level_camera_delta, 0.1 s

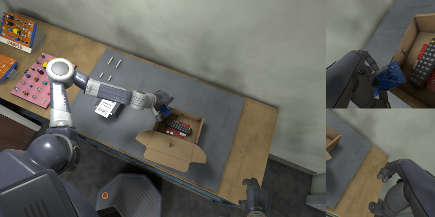R 296 816 0, 5 99 12, 39 -14 91, 52, tips 15 13 125, 24 80 125, 7 80 125, -10 41 66, -22 39 60. L 1 974 406, 0 100 0, -80 0 -60, 28, tips 15 -18 107, 16 -77 108, 6 -45 63, -10 -43 56, -22 -41 51. Base. Camera 1949, 0 93 38, 100 0 0

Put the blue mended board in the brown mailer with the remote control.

R500500500500500500499t500500500i500500500m500500500r500500500l500500500 L528499475500481499484t500491498i501511497m500500500r500500500l501500501 B500500500
